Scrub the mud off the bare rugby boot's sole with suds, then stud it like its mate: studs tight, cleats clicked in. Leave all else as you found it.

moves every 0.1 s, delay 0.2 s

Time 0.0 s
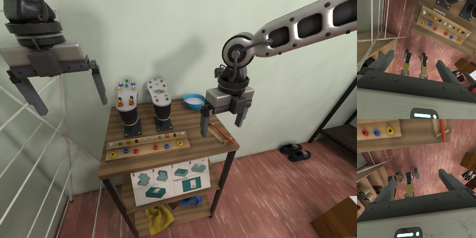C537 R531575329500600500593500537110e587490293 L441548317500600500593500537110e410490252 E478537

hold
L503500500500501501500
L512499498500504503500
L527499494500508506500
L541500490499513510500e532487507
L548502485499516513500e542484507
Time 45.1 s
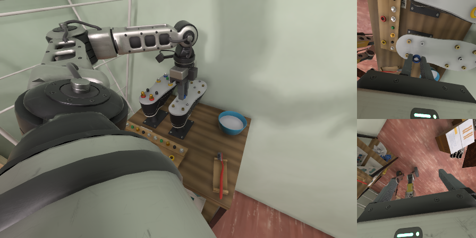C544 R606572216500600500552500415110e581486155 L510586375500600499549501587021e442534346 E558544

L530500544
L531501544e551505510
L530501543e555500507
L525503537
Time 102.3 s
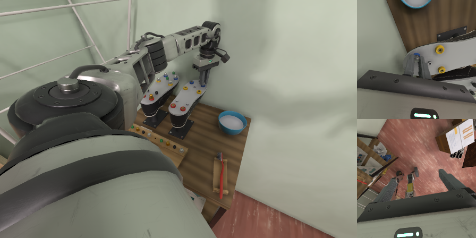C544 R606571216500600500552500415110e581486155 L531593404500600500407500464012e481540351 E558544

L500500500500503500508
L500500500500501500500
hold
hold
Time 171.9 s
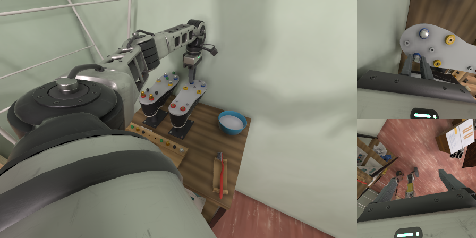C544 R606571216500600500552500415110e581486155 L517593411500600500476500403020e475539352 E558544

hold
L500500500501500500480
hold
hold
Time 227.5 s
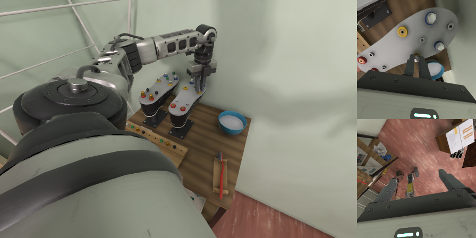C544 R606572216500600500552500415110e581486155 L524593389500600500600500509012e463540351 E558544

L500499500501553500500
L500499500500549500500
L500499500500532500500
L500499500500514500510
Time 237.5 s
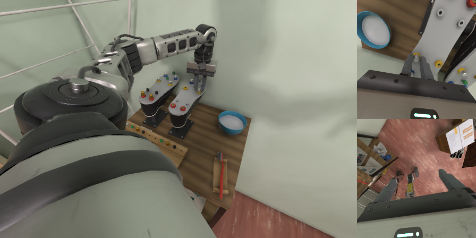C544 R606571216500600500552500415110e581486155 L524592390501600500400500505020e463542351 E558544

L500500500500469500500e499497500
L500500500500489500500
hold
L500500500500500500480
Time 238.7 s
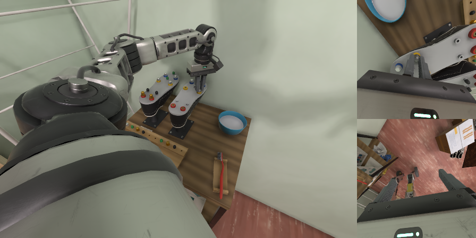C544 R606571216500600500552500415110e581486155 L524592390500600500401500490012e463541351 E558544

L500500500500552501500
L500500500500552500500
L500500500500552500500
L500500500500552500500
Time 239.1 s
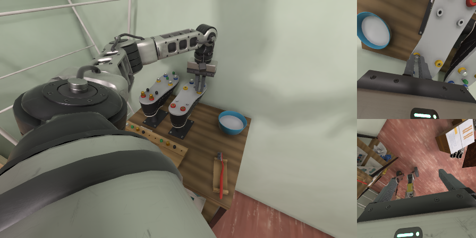C544 R606571216500600500552500415110e581486155 L524592390500600500422500563012e463541351 E558544

L500500500500552500500
L499500500500552500500
L499500500500553500500
L499500500500553500500
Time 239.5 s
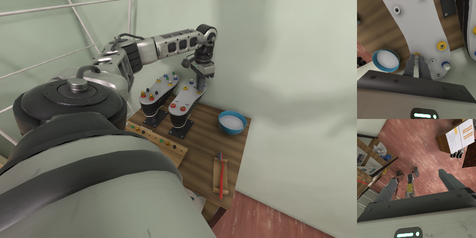C544 R606571216500600500552500415110e581486155 L524593390500600500480500598012e463541351 E558544

L499500500500552500500
L499500500500552500500
L499500501500552500500
L499500501500552500500
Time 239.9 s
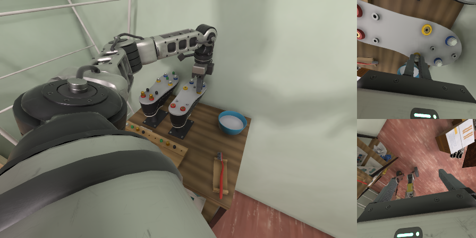C544 R606571216500600500552500415110e581486155 L524593389500600500564500577012e463541351 E558544

L500500501501549500500
L500500500501532500500
hold
hold
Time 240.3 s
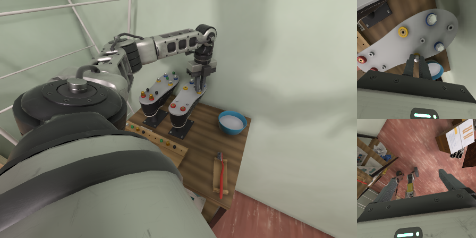C544 R606571216500600500552500415110e581486155 L524593390501600500595499531014e463541351 E558544

hold
hold
L500500500499501501510
L500500500499501501506
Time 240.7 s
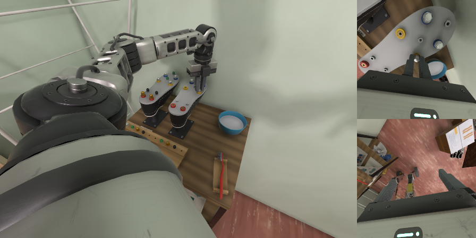C544 R606571216500600500552500415110e581486155 L524593390501600500595499531014e463541351 E558544

L500499500500500500500
L500493500
L499486500
L493478498500501500500
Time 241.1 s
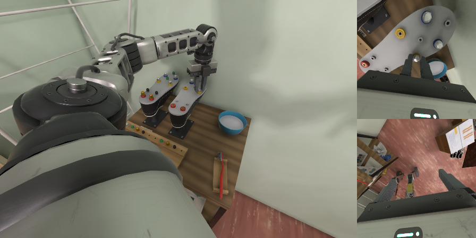C544 R606571216500600500552500415110e581486155 L524591390500600500595500530020e463541351 E558544

L484473496500503500500
L469480493500504500500
L456491490500504500500
L449498489500504500500
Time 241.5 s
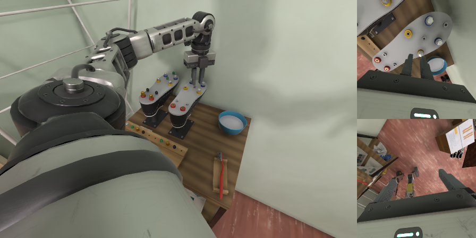C544 R606571216500600500552500415110e581486155 L517582388500600500596500527020e456537350 E558544

L449500489500503500500
L449500488499503500500
L449500488499504500500e459485476
L449500489500504500500e462486472
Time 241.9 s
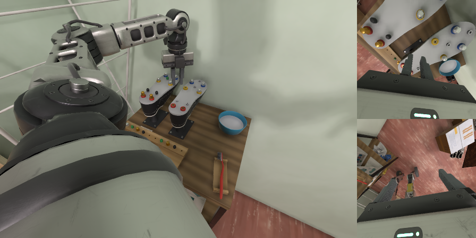C544 R606571216500600500552500415110e581486155 L491581383500600500598500521020e435531342 E558544

L449500489500504500500e465487470
L449500488499504501500e469487469
L449502489499504500500e472489468
L450507489500504500500e475492468
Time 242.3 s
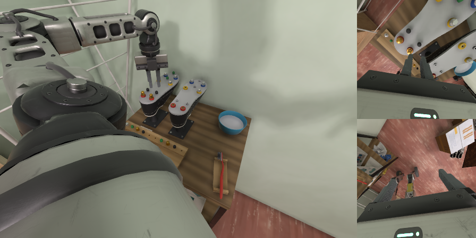C544 R606571216500600500552500415110e581486155 L468581378500600500599500514020e418525329 E558544

L451512489500504500500
L455522490500503500500
L461531492500503500500
L470539494500504501500
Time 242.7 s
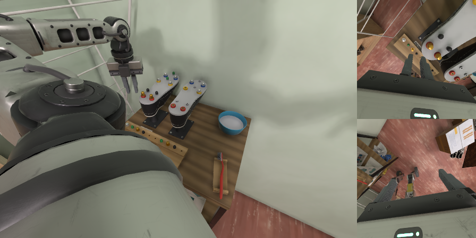C544 R606572216500600500552500415110e581486155 L450587374501600500600499510020e408522316 E558544

L479545496500504501500e498506498
L487549497500504500500e501512505
L494550499500504500500
L498545500
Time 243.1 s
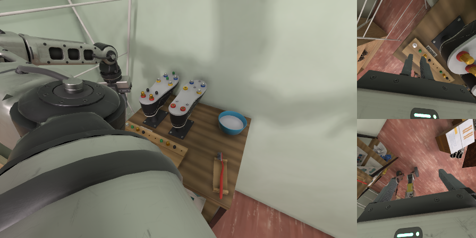C544 R606572216500600500552500415110e581486155 L439610372501600500600499503020e407524314 E558544

L499536500500502500500
L500520500
L500506500
hold
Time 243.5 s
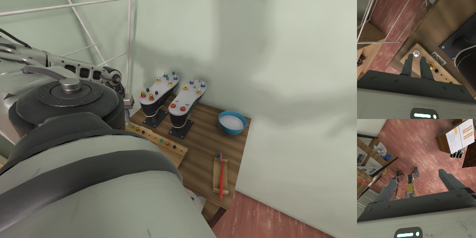C544 R606571216500600500552500415110e581486155 L439622372500600500600500500020e410527319 E558544

hold
hold
hold
hold
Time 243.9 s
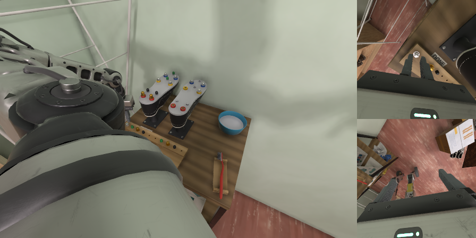C544 R606571216500600500552500415110e581486155 L439622372500600500600500500020e410527319 E558544

L500508500
L500515500
L500514501e503506505
L500509500
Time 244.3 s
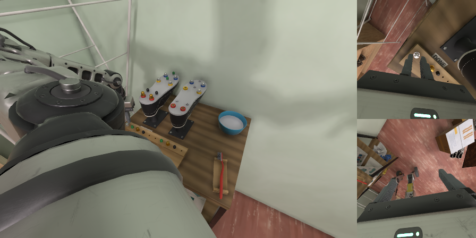C544 R606572216500600500552500415110e581486155 L439626372500600500600500500020e411528321 E558544

L500505500
hold
hold
L500500500500500500480
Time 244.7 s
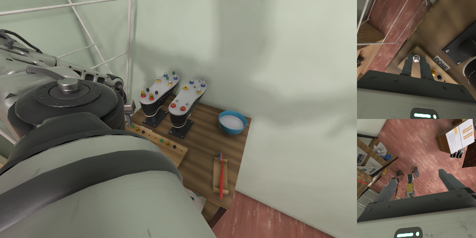C544 R606571216500600500552500415110e581486155 L439628372500600500600500500020e412529322 E558544

hold
hold
hold
hold
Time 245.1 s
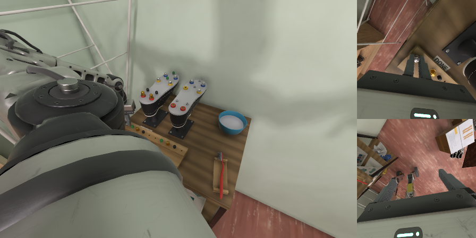C544 R606571216500600500552500415110e581486155 L439628372500600500600500500012e412529322 E558544

hold
L500494500
L500487500500498500500
L500479499500484500500
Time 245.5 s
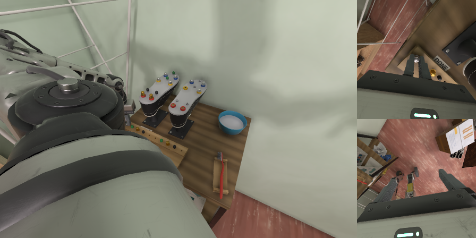C544 R606571216500600500552500415110e581486155 L439627372500600500600500500012e412529321 E558544

L500473500500469500500e492494487
L500470500500461500500e493494488
L501469500500458500500e495492490
L501468500500457500500e495490489
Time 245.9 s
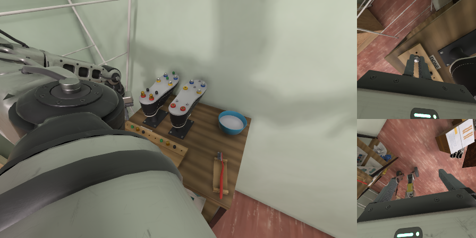C544 R606571216500600500552500415110e581486155 L439616372500600500592500539012e409526317 E558544

L501467500500457500500e496492491
L503468501499457500500e498492494
L506469503499457500500e499493496
L510471504500457500500e501494500
